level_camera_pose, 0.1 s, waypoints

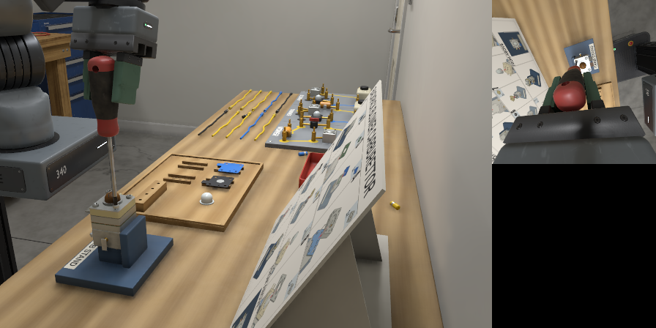R -173 137 603, -9 96 -28, -93 2 37, 32. Base. Camera 1221, 0 36 93, 100 -1 0
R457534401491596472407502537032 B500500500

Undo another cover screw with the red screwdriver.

R454534400510596473405501468000
